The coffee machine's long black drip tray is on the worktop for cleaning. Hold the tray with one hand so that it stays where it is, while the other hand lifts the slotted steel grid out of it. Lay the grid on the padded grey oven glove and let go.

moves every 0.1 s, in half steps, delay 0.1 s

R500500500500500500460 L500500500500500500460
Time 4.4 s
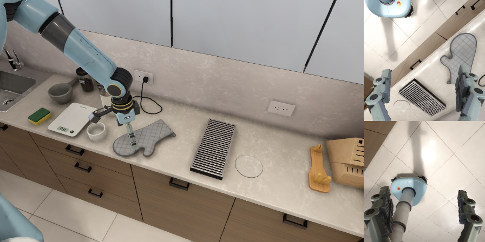C545 R563686256500600500544500410104e495656223 L457662387500600500457500590104e402547388

R505496516506498500460 L500494502502506498460
R513490543514496501460 L501486508502516494460
R519480569522494499460 L505480514505526490460
R522474588526494500460 L507476518507530486460
R522468596530494500460 L509474519509534485460
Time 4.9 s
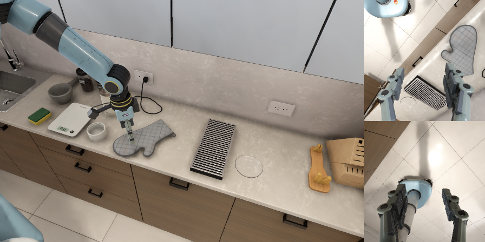C545 R567683268499599513547512412048e499652227 L458659390506600502471500596056e393551389

R522464596532494500460 L513474517509534485470
R518460595532494500466 L515476515511534487500
R516458593532494500500 L517476513513534487500
R514454593532494502500 L519474511515532485500
R510448593532496502500 L521474511515532485500
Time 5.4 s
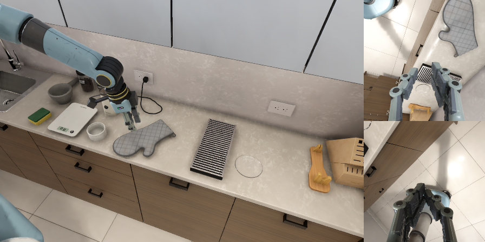C545 R571673292497592538551535421000e505644234 L462653394521598508500492600026e378563391

R506442591532496502500 L523474512517532485500
R504440588532498504500 L525472512519530485500
R504438584532498506500 L531470510519530485500
R502436584530498506500 L533468510521528485500e480558499
R501432580530498506500 L534466508523528485500e488550499
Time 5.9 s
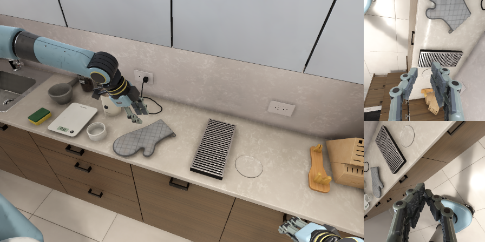C545 R572658314492579560551556434000e510634241 L469645397536592516524474593026e370577391

R497430578530500506500 L536466506523528483500e488574501
R495422576530500506500 L536460506525526484500e494580500
R493426574530500508500 L538458505525524486500e504598496
R493424572529500510500 L542456503527524486500e514598495
R493418570527500510500 L544450503529522486500
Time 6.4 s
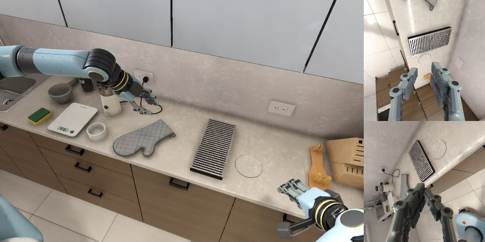C545 R571641333487562578547573450000e513624247 L478635398552582525540452578026e370598390

R492416566527502510500 L544446501529520486500
R488416561527502512500 L542442499531520484500
R488414559527502514500 L542438499531518484500
R488412559527502514500 L542432497533516484500
R486412557525502516500 L544426495533514486500
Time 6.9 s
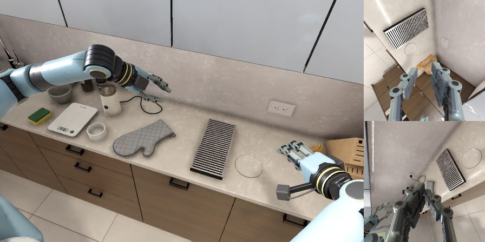C545 R569619349482541590538587468000e515613252 L489620399566566535543428555026e379616388

R486412553525502516500 L543422491533514486500
R487408549525504516500 L541416487535512484500
R487408547525504518500 L535410484535510484500
R485416539521504517500 L529414484531506486500
R490436529517504513500 L521428485525504490500
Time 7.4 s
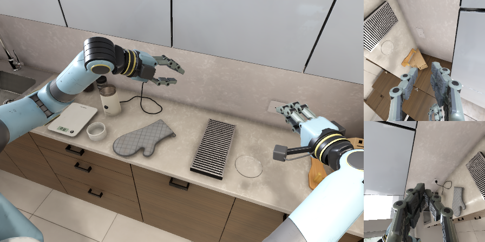C545 R565597361480519596524596486000e516600257 L498599396577546544538411527026e400629384

R493462518509502509500 L513456491516502493500
R497482508 L506480496
L500496498
hold
hold
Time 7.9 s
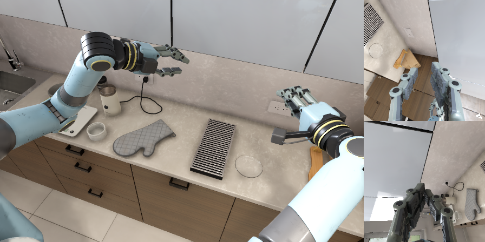C545 R564592364480514597520597490000e515597258 L500594395579541546535409521026e406632382

hold
hold
hold
R498498498
hold
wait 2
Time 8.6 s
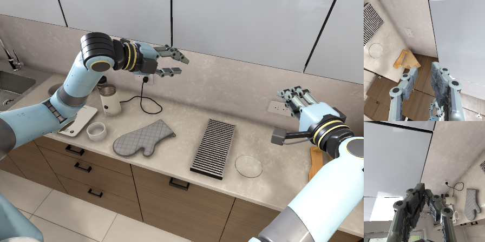C545 R564592364480514597520597490000e515598258 L500594395579541546535409521026e406631382

R500502498 L500502500
R500508498e500514500 L500508500e502510500
R500520498e500526500 L500520500e502522500
R500532500e500536500 L500530498e502532500
R500538500e500540500 L500538500e500538500
R498546500e500548500 L498548500e496544500
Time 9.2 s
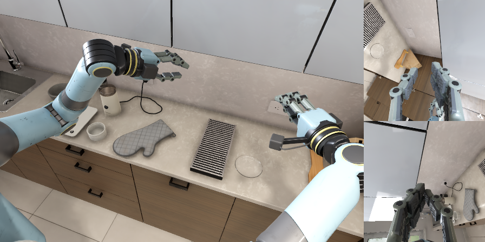C545 R565598364480514597520597490000e515604258 L500599395579541546535409521026e406637382

R498556500e500554500 L498556500e490550499
R498554500e500554500 L498554498e492550499
R500550500e500552500 L500550498e496548500
R500546498e500550500 L500546498e500546500
R500546498e500548500 L500544498e500544500
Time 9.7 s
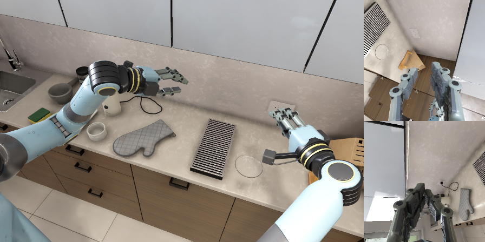C545 R564612364480514597520597490000e515617258 L500613395579541546535409521026e405650382

R500542498e500546500 L498542500e500542502
R500542500e500548500 L498542500e500544502
R498546500e500550500 L500544500e502546502
R498544500e500550500 L500544498e502546500
R500544498e500550500 L500544498e500544500
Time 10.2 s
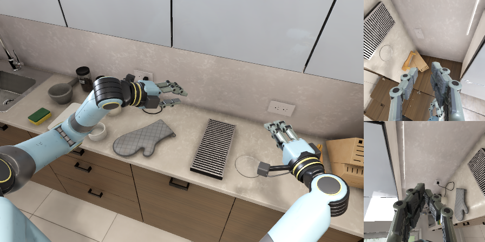C545 R564623364480514597520597489000e515629258 L500624395579541546535409521026e405661382

R500544498e500550500 L498546498e498544502
R500546500e500552500 L498546500e498544502
R498546500e500552502 L500546500e502546502
R498544500e500552500 L500544500e502544502
R500546498e500552500 L500546498e500544502
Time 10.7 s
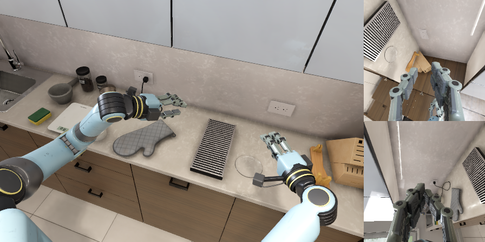C545 R564635364480514597520597490000e516642258 L500636395579541546535409521026e405673383

R500546498e500552500 L498546498e498544502
R500544500e500552500 L500544500e500544502
R498544500e500552502 L500542500e500542504
R498542500e500552502 L500542500e500540504
R500542498e500552502 L498542498e498540504
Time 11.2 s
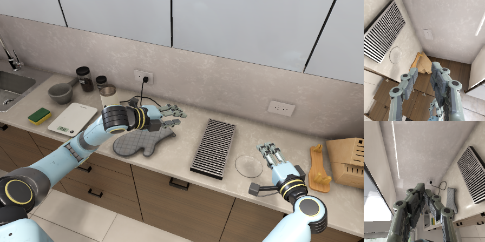C545 R564647364480514597520597489000e516655258 L500648395579541546535409521026e404683383

R500534500e502548502 L498536498e504538506
R500526500e502542502 L498526500e508532507
R498512500 L500514500
hold
L498500498
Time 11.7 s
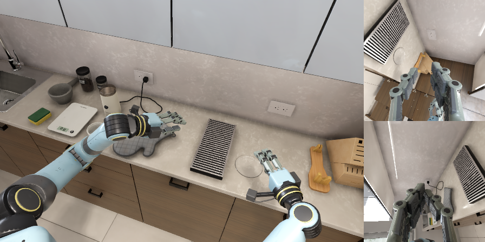C545 R565652364480514597520597490000e516663259 L500653395579541546535409521026e405690385

R498502498
hold
hold
hold
R500504498 L500502498
R500512500e500516500 L500512500e502512500
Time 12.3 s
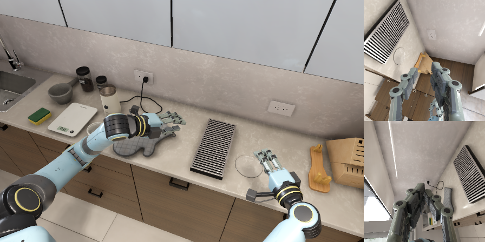C545 R564652364480514597520597490000e516663259 L500653395579541546535409521026e405690384

R500522500e500530500 L500522500e500522502
R500534500e500542502 L500534500e500532504
R500540500e500550502 L500540500e498536504
R500552500e500558502 L500550498e494542504
R500558500e500564502 L500558498e488544503
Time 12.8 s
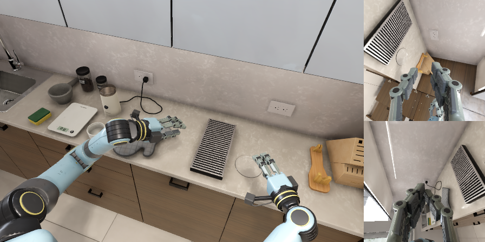C545 R565660364480514597520597489000e516674259 L500661395579541546535409521026e404698385

R500556500e500562502 L500556500e488542505
R498552498e500562502 L498552500e490542505
R498546500e500558502 L498546500e495540508
R500546500e502560502 L500546498e497540508
R500546500e502560504 L500546500e497540508
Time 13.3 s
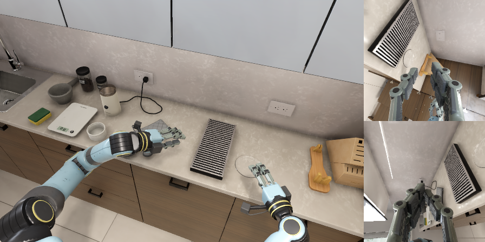C545 R565674364480515597520597489000e516689260 L500675395579541547535409521026e402709387

R500550500e502562502 L500552500e493540508
R498552500e500564504 L500550500e491538507
R500548500e502560504 L500546500e493536510
R500548498e502562504 L500546498e493534510
R500548498e502562504 L498548498e491534509
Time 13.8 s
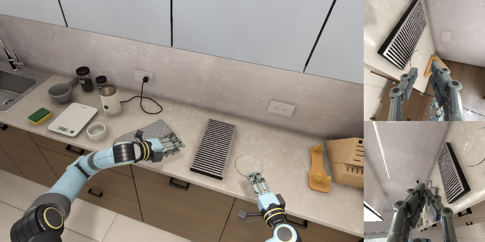C545 R565687364480514597520597489000e517704261 L501687395579541546535409521026e400719389

R498548500500500502500e502562504 L498548500500500502500e491532511
R498542500e502560504 L500546500e491530511
R500542500e502558504 L500544500e491528511
R500544498e502558504 L500544498e487526511
R500544498e502558504 L500542498e485522511
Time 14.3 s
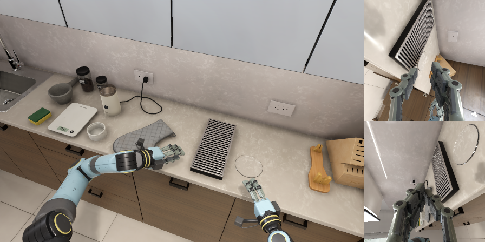C545 R565699364480514597519598489000e517719262 L500700395578541546536409521026e398726392

R500542498e502556504 L498542498e485520511
R498540500e502556504 L498540500e485516513
R498540500e502556506 L500540500e483514513
R498536500e502554506 L500536500500500498500e483510513
R498528498502500498500e504552506 L498530498e487508513
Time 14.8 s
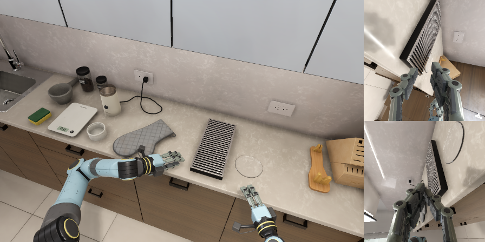C545 R565709364480514597519598489000e518733263 L500710395578541546536409521026e394730395

R498516498e504538506 L498520498e491504511
Re502520504 Le494498506
R498498500
L498498498
hold
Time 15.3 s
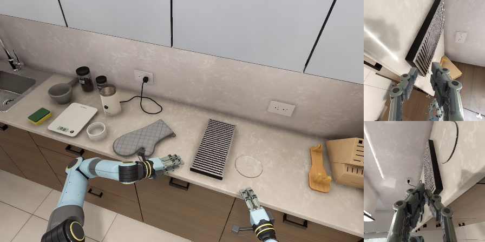C545 R564712364481514597520598490000e518738264 L500713395579541546535409521026e392730396

hold
hold
R509508517 L500502500
R520514533
R523516540
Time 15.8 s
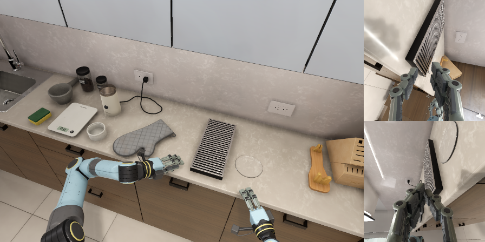C545 R566713366480514597520598490000e520735264 L500713395579541546535409521026e393731396

R520514531 L500502500
R513508519
R506504506
hold
hold
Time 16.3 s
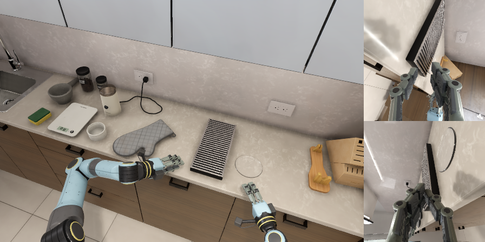C545 R569716371480514597520598490000e522728265 L500714395579541546535409521026e392731396

hold
hold
hold
R498498502
hold
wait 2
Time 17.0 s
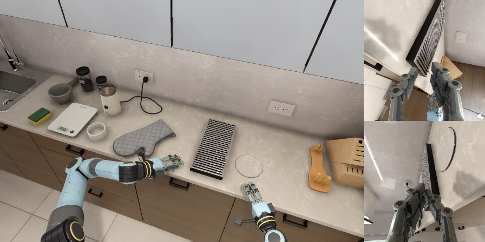C545 R569716372480514597520598490000e522728265 L500714395579541546535409521026e392731396

L512498525500500500503
L527498552
L541498577498500502500
L546498585498500504500
L548498591
R500500500 L548498593500498502500
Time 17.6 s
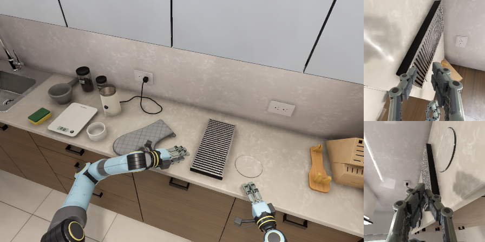C545 R569716372481514597520598490000e522728265 L509713411578543545537410522029e407742394

L546496593500498502500
L548496593500498504500
L548498593500498504500
L546500591498496504500
L541510581495496510500
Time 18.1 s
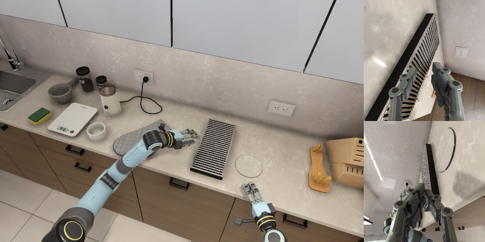C545 R569716372481514597520598490000e522728265 L521713434576546545540411524029e428744391

L536522567491498515500
L523536542486498523500
L513544519484498527500
L504540504486498525500
L502532500489500519500
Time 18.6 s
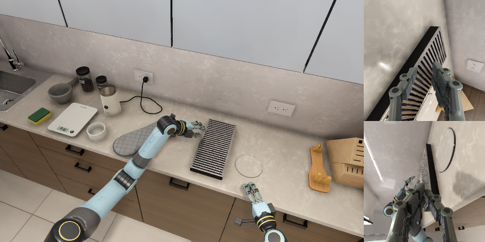C545 R569716372481514597520598490000e522728265 L528721446566563540554423533029e444738388

L500526498493500512500
L500524496
L507514492
L511504489
L515498481
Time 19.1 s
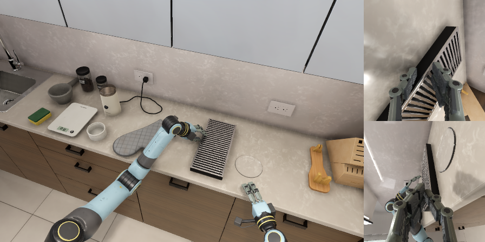C545 R569716372480514597520598490000e522728265 L529727446562569537559428536029e446739386

L516498475
L518498469
L518500465
L522500463
L522500463
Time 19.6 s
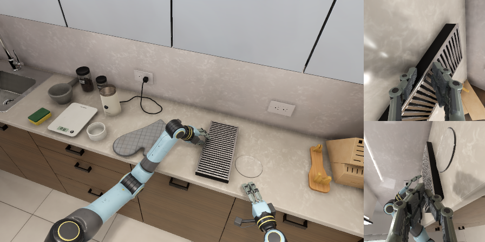C545 R569716372481514597520598490000e522728265 L533727439562569537559428536029e451741383

L524498464500500500500
L522498465
L516498477
hold
hold
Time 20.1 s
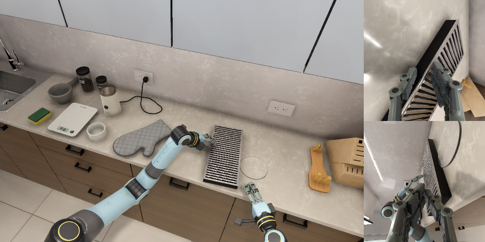C545 R569716372481514597520598490000e522728265 L538727431561569538559428536029e455743379

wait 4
L498496500
hold
hold
hold
R500498500 L489476483505498492497
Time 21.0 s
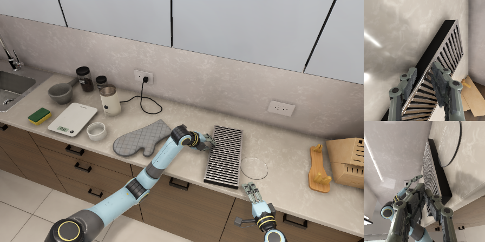C545 R569716372481514597520598490000e522728265 L538726432562569537559428536029e455743379

R500498502 L478456464511498485500
R502496502500502500500 L466448436513496481500
R502496504 L462460413511496481500
R504498504 L461472399511498483500
R504496504500502500500 L461478395509498485500
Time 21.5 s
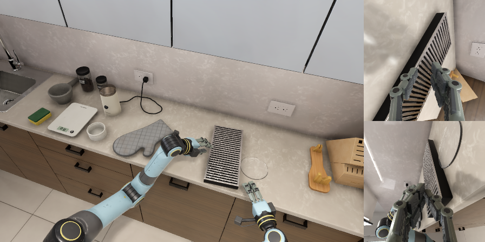C545 R570716373481514597519598490000e522726266 L530717415570555546547417530026e449752377

R504496504 L461484395509498487500
R504498504500504500500 L461488393507498486500
R502498506 L461490393507498488500
R502498506 L463490395507500490500
R504496504500502500500 L470492412505500492500
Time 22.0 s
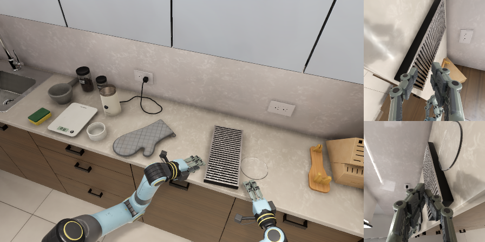C545 R570715374483514598519598490000e522724266 L520713389575543550536410524026e452764363

L478496434502498494500
L488498465
L495500486500500500500
hold
hold
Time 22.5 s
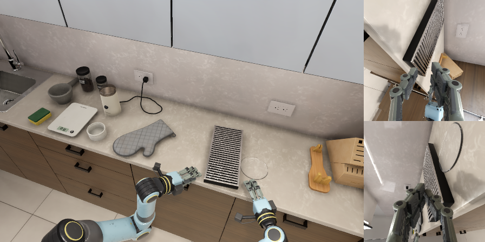C545 R571715375484514598519598489000e522724266 L517713381576540551533409523026e458768351

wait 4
R500498498
hold
hold
hold
R494504504501498490500 L509516515
R490510505503496480500 L520534529
R487518511504492474500 L527548542
